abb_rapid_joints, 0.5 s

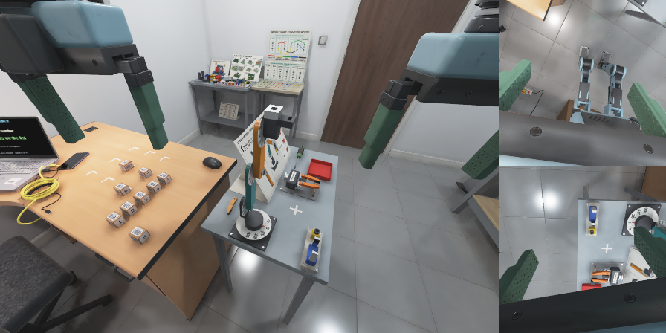R joints 144 38 -73 106 -58 113 -101, 398 -171 460, -1 1 -100, 2 100 1, 109. L joints 149 44 -75 108 -55 115 -105, 379 207 479, 0 0 -100, 0 -100 0, 110. Torso joints 390. Base. Camera 206 11 585, 78 10 -62, 13 -99 0
T_ROB_R: MoveAbsJ [144.0,38.3,-73.3,106.0,-58.4,113.3,-101.0], vmax, fine, tool0;
T_ROB_R: g_MoveTo 109.3;
T_ROB_L: MoveAbsJ [148.9,44.0,-74.9,107.9,-54.5,115.1,-104.9], vmax, fine, tool0;
T_ROB_L: g_MoveTo 110.0;
Set_torso [389.9];
Set_base [0.0,0.0,0.0];

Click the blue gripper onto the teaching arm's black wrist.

T_ROB_R: MoveAbsJ [142.2,45.8,-83.2,111.3,-57.9,99.3,-90.5], vmax, fine, tool0;
T_ROB_R: g_MoveTo 80.0;
Set_base [-0.1,0.3,0.0];
